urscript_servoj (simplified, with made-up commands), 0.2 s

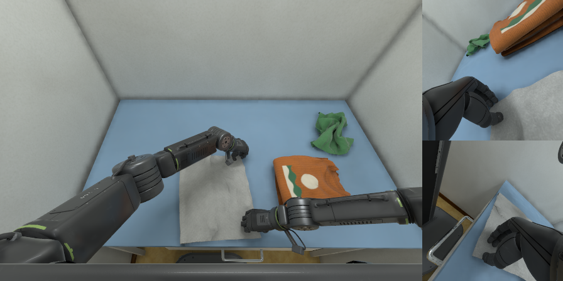R joints 56 58 -121 119 34 -18 1, 244 -143 813, 0 -2 -100, 9 100 -2, 19, tips 12 24 104, 18 55 105, 4 55 105, -11 55 102, -23 58 92. L joints 48 -3 -75 44 65 -37 -28, 524 -118 813, 0 0 -100, -41 91 0, 19, tips 12 -23 105, 17 -54 106, 4 -54 105, -11 -55 102, -23 -56 92. Torso joints 839. Base. Head 0 54. Camera 123 -1 1499, 58 0 -81, 0 -100 0
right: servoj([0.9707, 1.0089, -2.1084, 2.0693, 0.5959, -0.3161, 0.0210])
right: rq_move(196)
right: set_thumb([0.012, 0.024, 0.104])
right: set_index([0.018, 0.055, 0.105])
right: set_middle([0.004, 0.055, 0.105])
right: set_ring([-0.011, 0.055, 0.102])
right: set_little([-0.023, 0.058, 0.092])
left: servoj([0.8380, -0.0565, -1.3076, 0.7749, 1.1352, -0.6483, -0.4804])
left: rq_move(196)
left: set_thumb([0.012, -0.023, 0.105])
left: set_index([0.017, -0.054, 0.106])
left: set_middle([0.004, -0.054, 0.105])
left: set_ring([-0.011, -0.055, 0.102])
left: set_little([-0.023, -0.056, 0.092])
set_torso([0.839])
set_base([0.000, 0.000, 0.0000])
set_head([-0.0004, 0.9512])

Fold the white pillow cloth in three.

right: servoj([0.9605, 0.9963, -2.0970, 2.0640, 0.5900, -0.3294, 0.0305])
right: rq_move(220)
right: set_thumb([0.012, 0.028, 0.104])
right: set_index([0.018, 0.050, 0.105])
right: set_middle([0.004, 0.050, 0.105])
right: set_ring([-0.011, 0.050, 0.102])
right: set_little([-0.023, 0.053, 0.092])
left: servoj([0.8286, -0.0402, -1.3082, 0.7934, 1.1329, -0.6438, -0.4791])
left: rq_move(227)
left: set_thumb([0.012, -0.029, 0.105])
left: set_index([0.017, -0.047, 0.106])
left: set_middle([0.004, -0.049, 0.105])
left: set_ring([-0.011, -0.050, 0.102])
left: set_little([-0.023, -0.052, 0.092])
set_base([0.000, 0.000, -0.0001])
